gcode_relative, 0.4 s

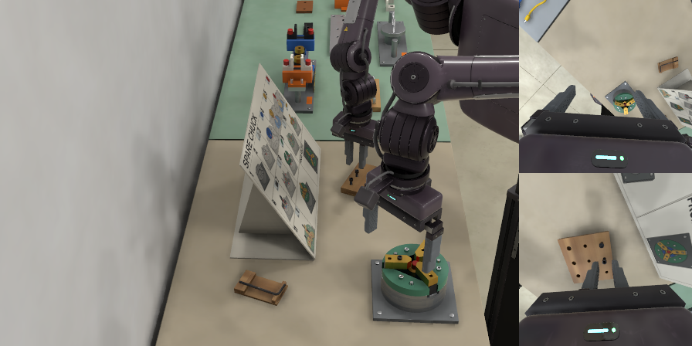R 112 -401 65, 0 0 -100, 32 -95 0, 23. L 506 80 368, 0 0 -100, 0 -100 0, 110. Base. Camera 1168 626 1161, -47 -64 -61, -78 63 -5

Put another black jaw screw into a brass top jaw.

T1 G91 G1 X-1.5 Y0.5 Z-4.0
